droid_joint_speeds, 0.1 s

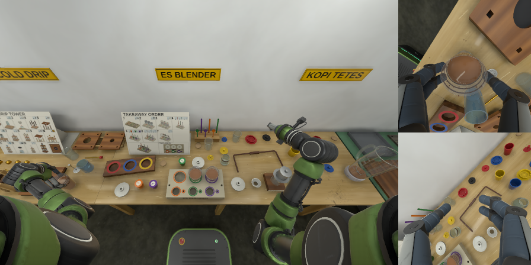R joints 29 3 139 43 -86 109, 526 -364 363, 63 -25 -73, -60 -76 -25, 52, tips 0 -35 145, 12 34 146, -12 34 146. L joints 62 32 60 21 -57 147, 406 771 91, 0 0 -100, 82 58 0, 66, tips 0 42 145, 12 -41 146, -12 -40 146. Torso joints 676. Base. Head 0 52. Camera 109 2 896, 62 0 -78, 0 -100 0

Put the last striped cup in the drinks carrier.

[0.01, 0.00, 0.00, 0.01, 0.00, 0.00, 0.59, 0.000, 0.000, 0.000, 0.000, 0.000, 0.000, 0.000, 0.000, 0.000, -0.08, -0.25, 0.87, -0.01, -0.62, 0.03, 0.60, 0.000, 0.000, 0.000, 0.000, 0.000, 0.000, 0.000, 0.000, 0.000, 0.000, 0.000, 0.000, 0.00, 0.00, 0.00]
